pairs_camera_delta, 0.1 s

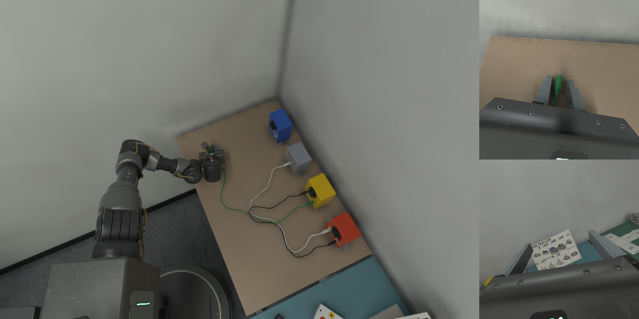R 135 762 399, 98 -16 12, 19 93 -30, 110. L -130 -52 1342, -10 -47 88, 99 -14 4, 28. Base. Camera 1200, -3 -43 -90

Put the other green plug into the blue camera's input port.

R: position x=+0 y=+0 z=+0 | L: position x=+0 y=+0 z=+0 rotation rx=+0.0 ry=+0.1 rz=+0.0 grip=-28 | base forward=+0 left=+0 turn_left=+0.0
